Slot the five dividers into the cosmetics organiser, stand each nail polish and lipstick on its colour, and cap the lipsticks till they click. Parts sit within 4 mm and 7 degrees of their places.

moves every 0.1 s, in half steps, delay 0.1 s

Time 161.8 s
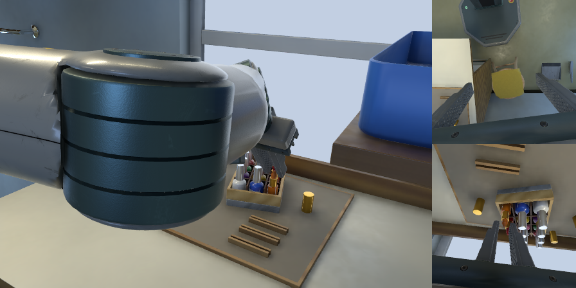C521 R533581424536576554417500555020e489523305 L344529439500600500407500538128e274476486

R483424538488522512500
R474454567484532517500
R469484589482536520500e534464649
R462506604482538520500
R459518611482538520500
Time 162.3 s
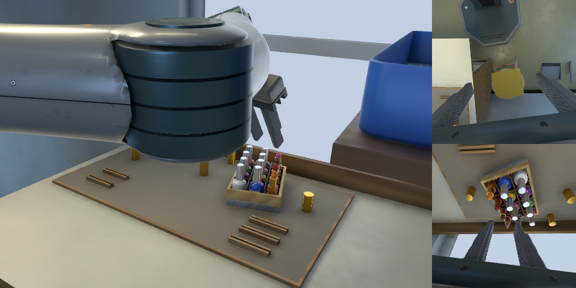C521 R528572438535586537431497572041e495517328 L344530439500600500407500538128e274476486

R454524615485538519500
R454526617485538519500
R454528615485536519500
R453530613486536522500
R458540604486538522500
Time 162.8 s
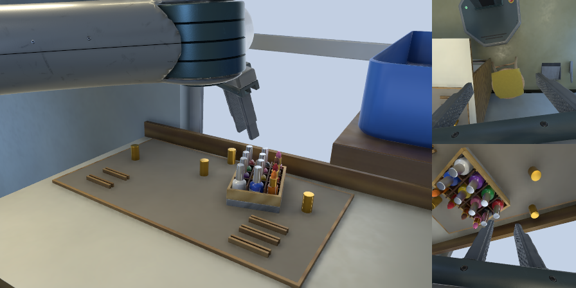C521 R519579464528594517455498589041e493513367 L344529439500600500407500538128e274475486

R461550592487538523500
R467560568489534519500
R477564542493528516500
R486552520497520512500
R492530507
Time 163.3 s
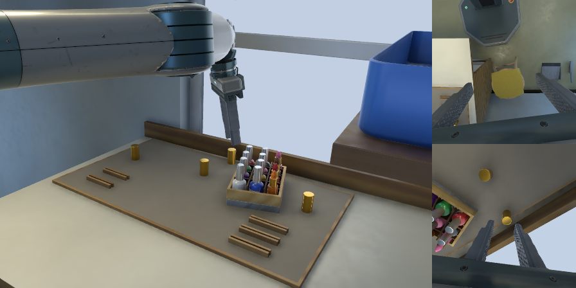C521 R513592478516599503478500597041e485518392 L344530439500600500407500538128e275475486

hold
hold
hold
hold
R500512500
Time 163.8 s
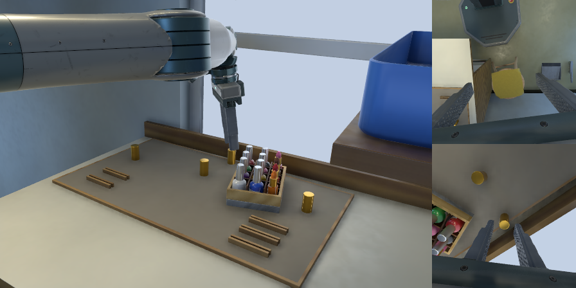C521 R513593479515599503479500598041e484519393 L344529439500600500407500538128e274475486

R500528500e493512515
R500534500
R498528499
hold
hold
